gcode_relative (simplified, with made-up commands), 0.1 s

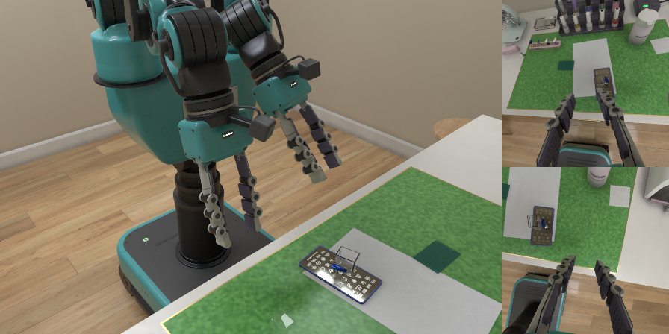R 589 -307 133, 29 -1 -96, -1 -100 0, 40. L 582 -120 156, 58 15 -80, 22 -98 -3, 42. Camera 950 -589 513, -65 55 -53, 65 76 0

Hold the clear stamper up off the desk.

T1 G91 G1 X4.7 Y0.9 Z-4.6 A0.1 B-0.3 C0.2 S40.3
T2 G91 G1 X1.1 Y-1.3 Z-1.8 A0.2 B-0.4 C0.0 S42.1
